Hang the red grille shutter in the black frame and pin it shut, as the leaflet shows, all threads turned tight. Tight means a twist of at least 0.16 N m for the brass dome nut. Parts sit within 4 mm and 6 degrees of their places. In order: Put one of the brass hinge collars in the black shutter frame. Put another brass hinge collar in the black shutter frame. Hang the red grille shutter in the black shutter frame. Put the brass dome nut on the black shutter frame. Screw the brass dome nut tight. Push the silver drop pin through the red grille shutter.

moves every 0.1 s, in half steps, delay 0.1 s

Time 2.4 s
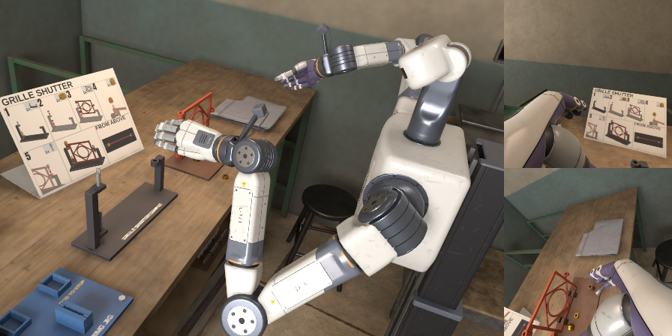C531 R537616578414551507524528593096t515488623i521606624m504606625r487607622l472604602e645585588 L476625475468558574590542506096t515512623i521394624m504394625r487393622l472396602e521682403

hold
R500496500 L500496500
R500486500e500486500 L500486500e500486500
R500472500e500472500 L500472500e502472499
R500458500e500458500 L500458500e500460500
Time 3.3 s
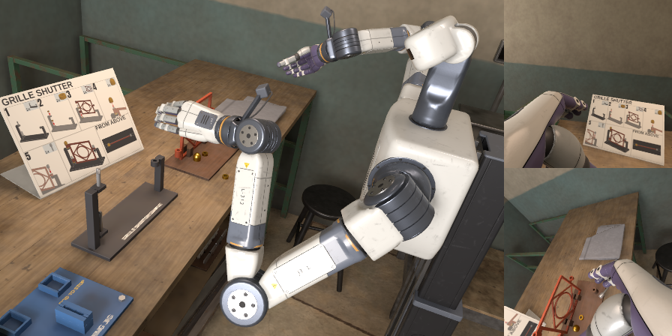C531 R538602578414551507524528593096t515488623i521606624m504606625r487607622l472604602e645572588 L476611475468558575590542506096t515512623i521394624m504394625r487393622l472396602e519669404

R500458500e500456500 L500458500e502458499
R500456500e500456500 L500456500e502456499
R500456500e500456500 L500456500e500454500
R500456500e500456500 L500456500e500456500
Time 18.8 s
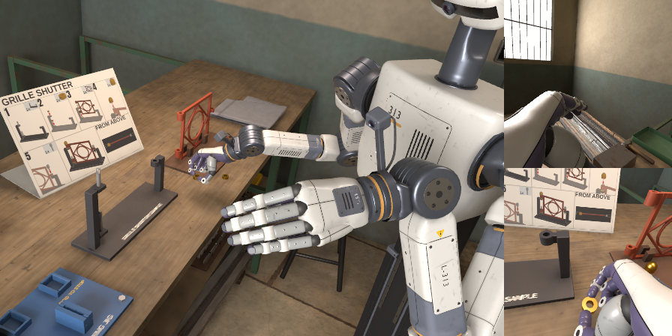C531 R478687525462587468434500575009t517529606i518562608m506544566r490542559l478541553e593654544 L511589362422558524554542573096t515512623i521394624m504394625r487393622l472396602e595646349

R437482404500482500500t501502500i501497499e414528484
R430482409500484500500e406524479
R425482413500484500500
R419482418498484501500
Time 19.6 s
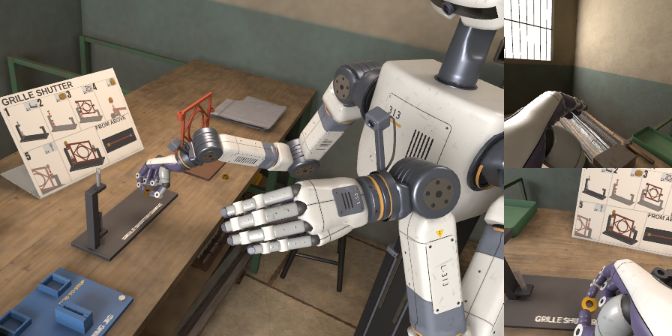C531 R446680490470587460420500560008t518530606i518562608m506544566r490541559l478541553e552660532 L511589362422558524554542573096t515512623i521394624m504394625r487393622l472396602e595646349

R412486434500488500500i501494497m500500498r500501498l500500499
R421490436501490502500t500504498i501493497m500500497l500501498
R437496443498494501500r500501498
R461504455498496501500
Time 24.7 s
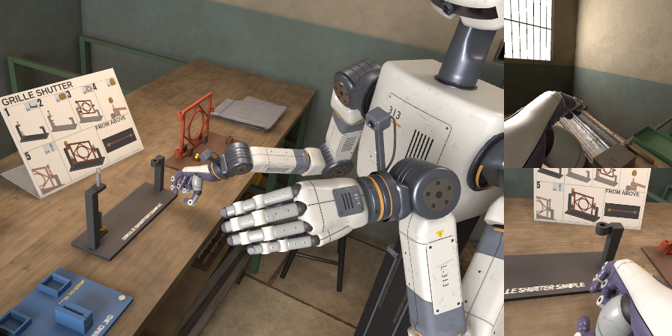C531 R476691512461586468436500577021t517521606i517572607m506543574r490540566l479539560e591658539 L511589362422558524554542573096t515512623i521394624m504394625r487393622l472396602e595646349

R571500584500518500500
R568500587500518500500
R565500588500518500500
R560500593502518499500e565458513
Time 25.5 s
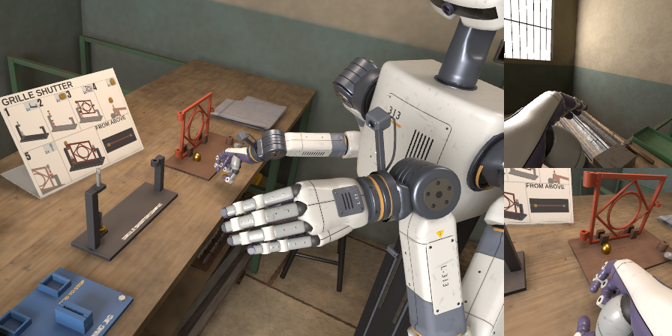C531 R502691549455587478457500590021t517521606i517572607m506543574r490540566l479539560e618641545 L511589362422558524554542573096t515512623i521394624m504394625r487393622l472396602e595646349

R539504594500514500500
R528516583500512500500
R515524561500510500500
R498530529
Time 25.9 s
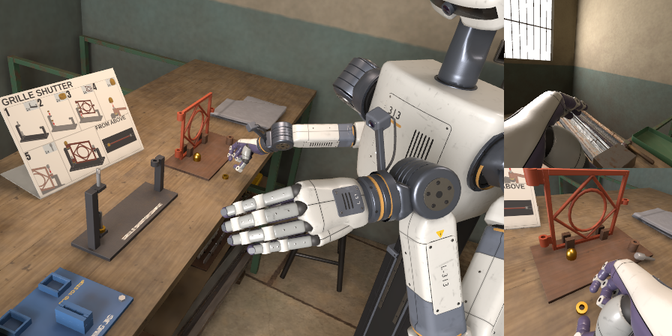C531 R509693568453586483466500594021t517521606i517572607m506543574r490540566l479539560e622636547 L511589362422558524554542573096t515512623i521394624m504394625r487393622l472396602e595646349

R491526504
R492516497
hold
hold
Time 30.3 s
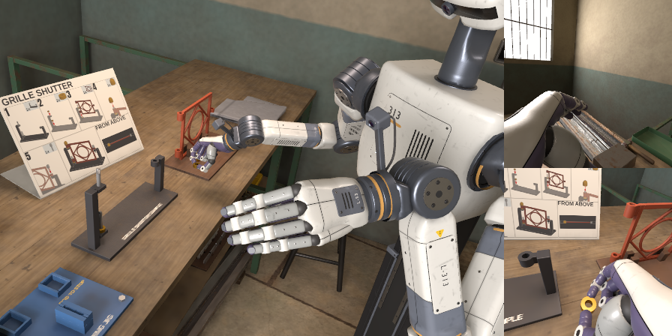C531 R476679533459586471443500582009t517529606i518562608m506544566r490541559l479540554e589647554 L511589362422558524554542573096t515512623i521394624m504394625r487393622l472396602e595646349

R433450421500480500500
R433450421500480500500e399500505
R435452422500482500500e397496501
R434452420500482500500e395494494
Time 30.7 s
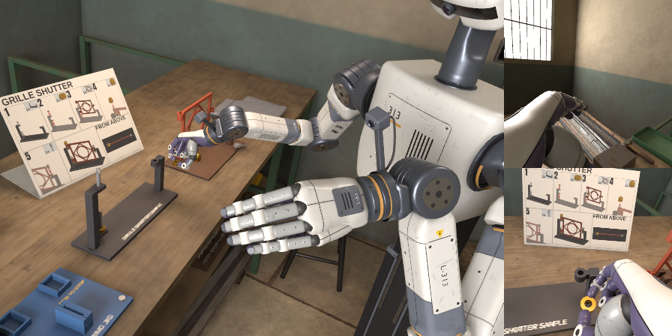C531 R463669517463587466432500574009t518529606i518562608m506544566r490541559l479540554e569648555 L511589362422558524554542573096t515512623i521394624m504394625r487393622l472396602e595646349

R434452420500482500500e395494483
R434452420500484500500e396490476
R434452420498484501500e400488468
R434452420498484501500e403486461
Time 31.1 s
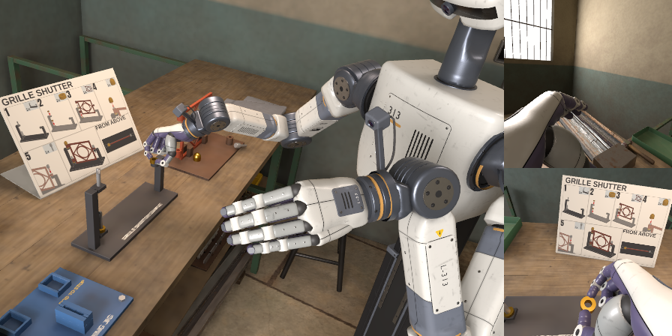C531 R449659500468587462424500565009t518529606i518562608m506544566r490541559l479540554e547646550 L511589362422558524554542573096t515512623i521394624m504394625r487393622l472396602e595646349

R435452422500484500500e406486453
R435450422500484500500t500502498i501497498r500501499e410486445
R434452420500486500500t499501499m500500499l500501499e414484439
R440462425498488501500t499502499r500501498
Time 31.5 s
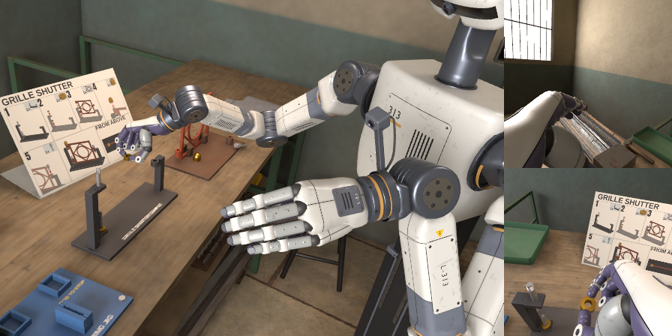C531 R436649484472587459418500557009t518529606i518562607m506544566r490542559l479541553e528643539 L511589362422558524554542573096t515512623i521394624m504394625r487393622l472396602e595646349

R448474432499490503500t499501499i500497499
R462490448i500496499m500500499
R477500464t500502499l500500499
R490504480500500500500t500500499i500497499
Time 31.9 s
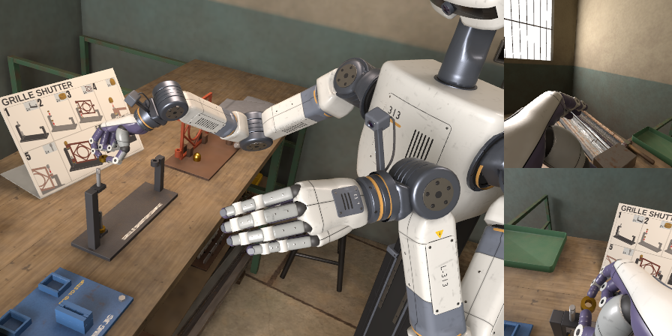C531 R428646473473586457415500553009t518530606i518562608m506544565r490542557l478541552e519642529 L511589362422558524554542573096t515512623i521394624m504394625r487393622l472396602e595646349

Rm500500501r500500501l500500501
hold
Rm500500502l501499502
hold
R498502494
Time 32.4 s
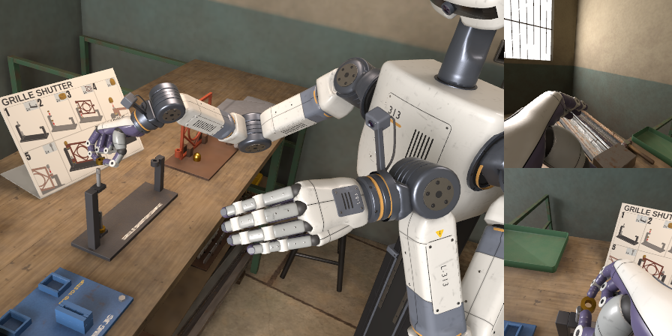C531 R427647472473587458415500553009t518529605i518562608m506544566r490542558l478541554e519642528 L511589362422558524554542573096t515512623i521394624m504394625r487393622l472396602e595646349

R494508485
R495514481
R497518488
R499518496
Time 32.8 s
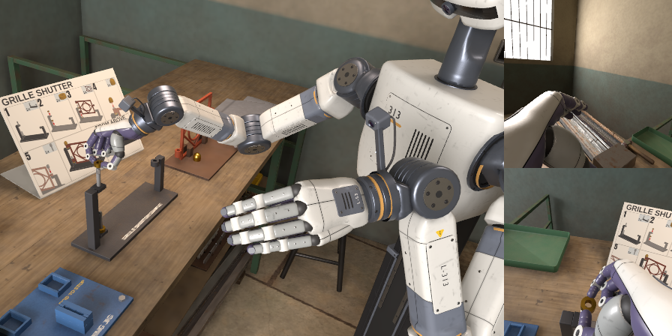C531 R426649469474587458415500553009t518529605i518562608m506544567r490542559l479540554e519643526 L511589362422558524554542573096t515512623i521394624m504394625r487393622l472396602e595646349

R500518500
R501526502
R500540500
R500546500
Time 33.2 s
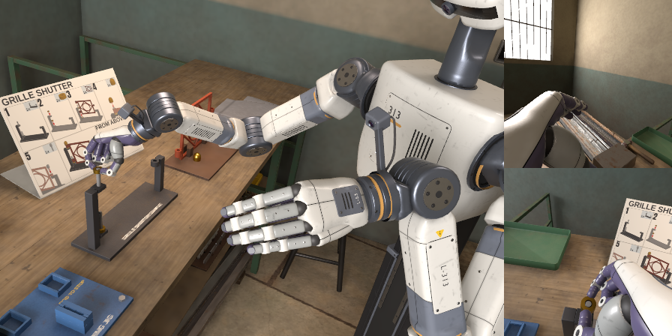C531 R426653469473587458415500553009t518529605i518562608m506544567r490542559l479540554e521644526 L511589362422558524554542573096t515512623i521394624m504394625r487393622l472396602e595646349

R500542500
R500528500t500501500i500499499
R500514500t501500500i500499500
Rt500498500i500502500
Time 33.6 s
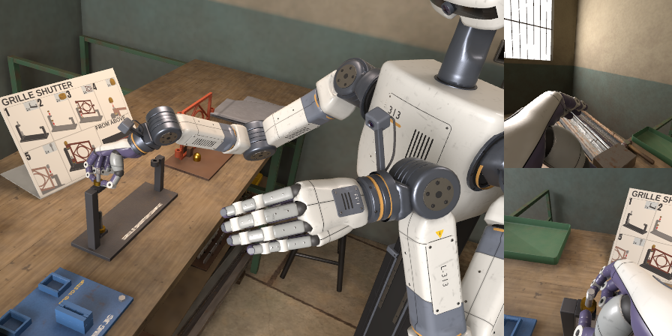C531 R426661469473587458415500553009t518529606i518562608m506544567r490542559l479540554e523646526 L511589362422558524554542573096t515512623i521394624m504394625r487393622l472396602e595646349

Rt499495500i499504500
Rt499495501i499505500
Rt499497500i499506500m500500502r500499501l500500501
Rt499500500m500499504r500500503l500499502
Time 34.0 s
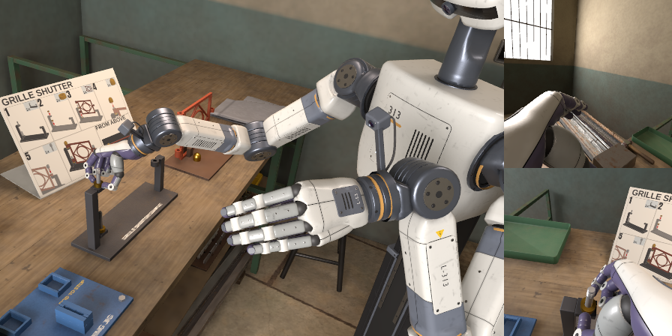C531 R426661469473587458415500553017t517524606i517567608m506544567r490542559l479540554e523646526 L511589362422558524554542573096t515512623i521394624m504394625r487393622l472396602e595646349

Rt500501500m500499505r499500504l500498503
Rm500500505l501498503
Rr500500502
Rm500500502r500500502l500500502
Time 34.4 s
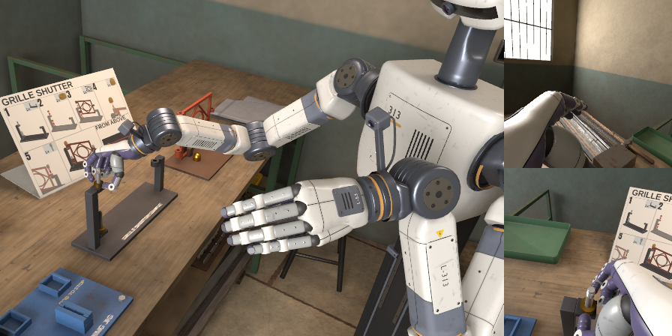C531 R426661469473587458415500553017t517524606i517570608m506544573r490542563l479538557e523646526 L511589362422558524554542573096t515512623i521394624m504394625r487393622l472396602e595646349

hold
hold
R510492515t500497500i500503500r500499501l500501501e504494522
R521484531t499495500i499506500
R526478545t499491502i499509501r500499501
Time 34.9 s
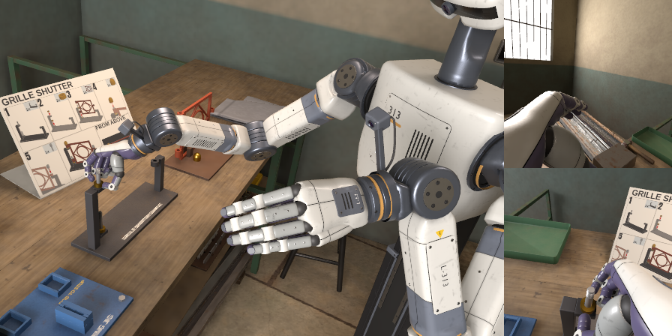C531 R428660471473587458415500553020t517523606i517571608m506544574r490541565l478539559e524646530 L511589362422558524554542573096t515512623i521394624m504394625r487393622l472396602e595646349

R530476548r500499501
R530468548
R528466545
R523472536
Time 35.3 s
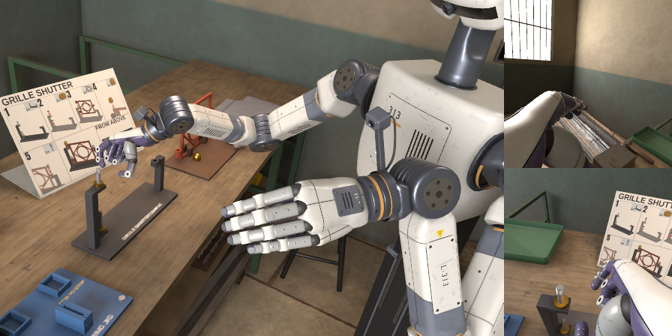C531 R433654481473586458415500553031t516515608i516579609m506544574r490540566l478539560e528643539 L511589362422558524554542573096t515512623i521394624m504394625r487393622l472396602e595646349

R516482524
R507492512
R501498504
R500500500
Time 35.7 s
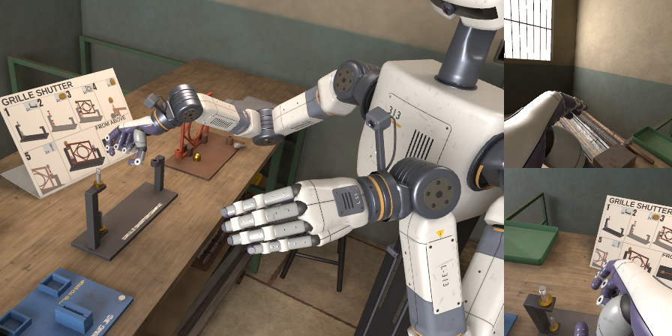C531 R436651485473586457415500553031t516515608i516579609m506544574r490540566l478539560e530642542 L511589362422558524554542573096t515512623i521394624m504394625r487393622l472396602e595646349

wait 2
Rt500499501i500501502m500500501
Rt501495508i500507510m499501512
Rt503487514i502516515m498510532
Rt500479513i504523511m499538546
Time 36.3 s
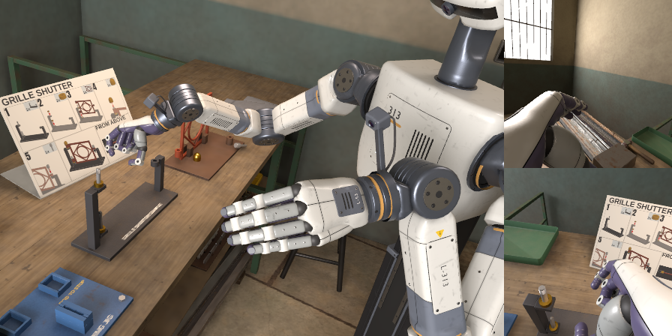C531 R436651485473587458415500553037t517512614i516585616m506543582r490540566l478539560e530642542 L511589362422558524554542573096t515512623i521394624m504394625r487393622l472396602e595646349

Rt498480507i507516505m501559536
Rt498488501i506507501m502544517
Rt499495499i504502500m502525501
Rt499497499m500511499
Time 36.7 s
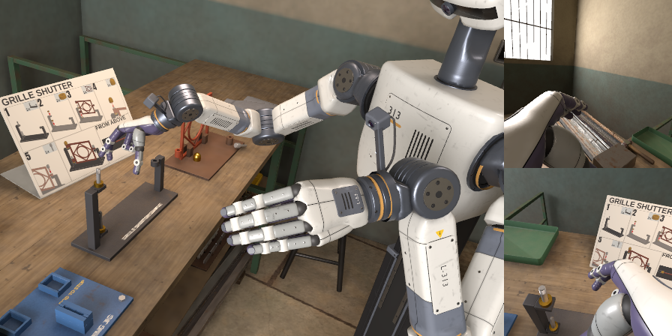C531 R436651485473587458415500553096t516490624i523605624m506598626r490540566l478539560e530642542 L511589362422558524554542573096t515512623i521394624m504394625r487393622l472396602e595646349

Rm500507500
hold
hold
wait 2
R509498529503500503500t500517502i500488501m500488500
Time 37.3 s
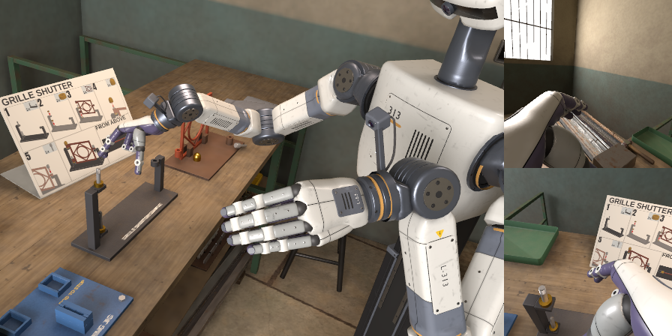C531 R436651485473587458415500553096t515488623i524606624m506607625r490540566l478539560e530642542 L511589362422558524554542573096t515512623i521394624m504394625r487393622l472396602e595646349

R516496558509498507500
R526494589515498511500t500515501i500487500m500488500e555472575
R532492603517498515500t500510500i500489500m500488500
R535490611519498516500t500512500i500488500m500488500
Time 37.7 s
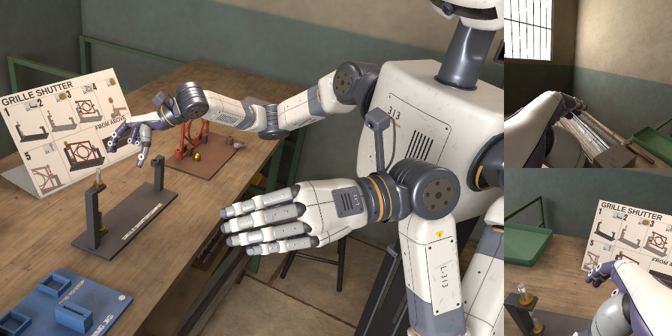C531 R440650498469588464415491552072t515505625i524591625m506593625r490540566l478539560e540638555 L511589362422558524554542573096t515512623i521394624m504394625r487393622l472396602e595646349

R535492611520498514500t500513500i500488500m500488500
R534492609521498511500t500511500i500488500m500488500
R535492611523498510500t500504500i500493500m500492500
R535492611525500509500t500502499i500498499m500498499r500500499l501500499
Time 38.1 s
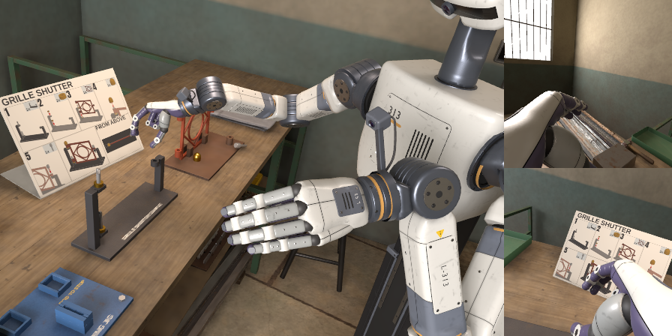C531 R447648521461589476415476548042t515519625i524576625m506577625r490540566l478539560e557634565 L511589362422558524554542573096t515512623i521394624m504394625r487393622l472396602e595646349

R534494614526502507500t500502500i500497500m500496500r500501500l501500500
R533494612526502505500t500502500i500498500m500498500r500501500e570484520
R532494610527502502500t501506499i500496500m500496499r500500499l500500499e566478519
R532492610525502499500t500502500i500499500m500499500r500499500l500499500e557472519
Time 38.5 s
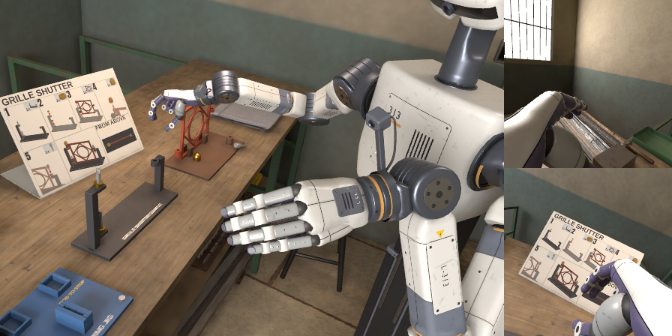C531 R454647545457590492417464542037t515521625i524572625m506573625r490541566l479539559e572631569 L511589362422558524554542573096t515512623i521394624m504394625r487393622l472396602e595646349

R531492612521502494500t500505499i500498500m500497500r500500499l500500499e550466519
R529492613516500487500t499500500i500499500m500500501r500500501l500500501e538462521
R529492613511500483500t500498500i500500501e526478511
R527490614506500476500i500501500e505494502
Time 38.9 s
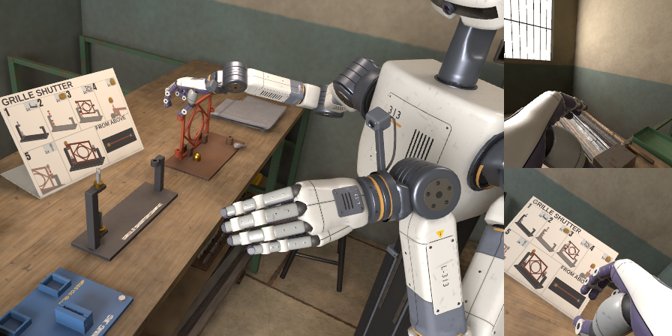C531 R460645568462592505415463537031t515525624i524570625m506571625r490540565l479539559e580625572 L511589362422558524554542573096t515512623i521394624m504394625r487393622l472396602e595646349

R528490616499500470500e488498503
R526492615495500465500e472484511
R525494613494500464500e458478512
R523498603495498465500e452476510
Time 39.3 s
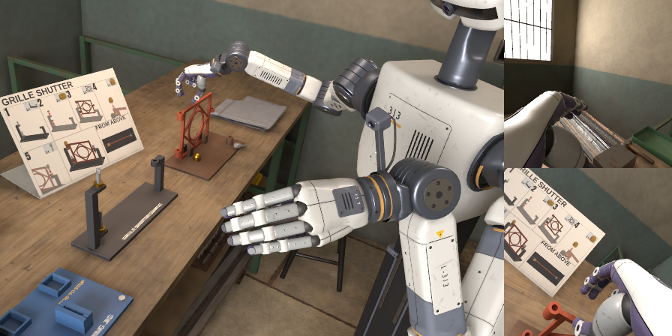C531 R467644592482598504409482538034t515522624i524571625m506572626r490540566l478539560e576622574 L511589362422558524554542573096t515512623i521394624m504394625r487393622l472396602e595646349

R521510586495498470500
R514524552497500482500m500499500
R506530521
R501522502
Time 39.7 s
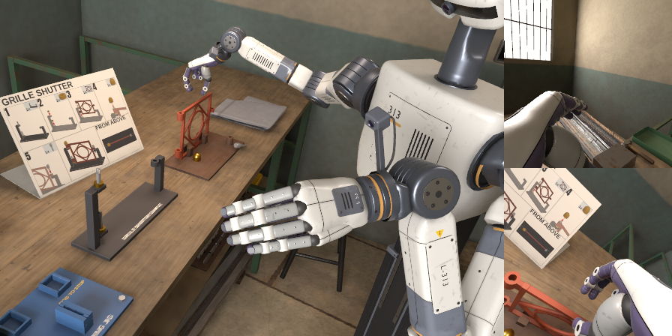C531 R471647606500600500407500537034t515522624i524571625m506571625r490540566l478539560e570620575 L511589362422558524554542573096t515512623i521394624m504394625r487393622l472396602e595646349

hold
R499502498500500500500
R500502500
hold
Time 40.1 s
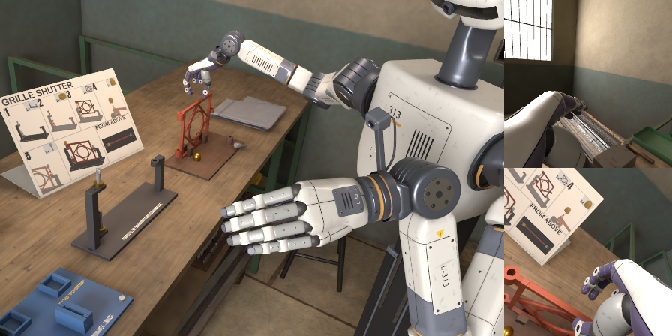C531 R471648606500600500407500537034t515522624i524571625m506571625r490540566l478539560e570620575 L511589362422558524554542573096t515512623i521394624m504394625r487393622l472396602e595646349

Re494510496
Re486528486
R500500500e477542479
Re473544474
